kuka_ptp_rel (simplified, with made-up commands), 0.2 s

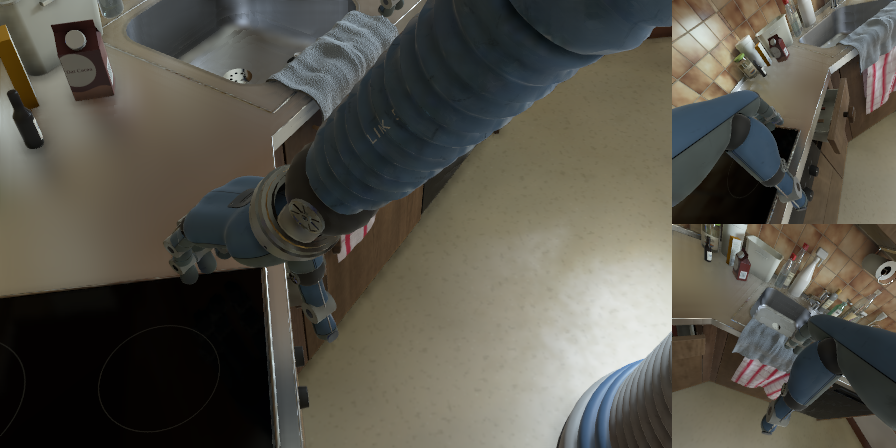R joints 121 -2 50 91 81 51 -81, 717 102 1036, 0 0 -100, 100 0 0, 154, tips 26 -17 196, 37 167 199, 7 168 200, -22 168 194. L joints 150 46 -19 108 -43 4 -5, 601 622 960, 0 0 -100, -100 0 0, 154, tips 26 17 196, 37 -167 198, 7 -168 200, -22 -169 194. Torso joints 336. Camera 184 953 1637, 45 -50 -74, -76 -64 -3

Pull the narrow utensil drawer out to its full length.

R: PTP_REL {A1 0.03, A2 -0.05, A3 0.05, A4 -0.05, A5 0.18, A6 0.07, A7 -0.15}
L: PTP_REL {A1 0.09, A2 0.17, A3 -0.01, A4 -0.05, A5 -0.08, A6 -0.18, A7 -0.02}
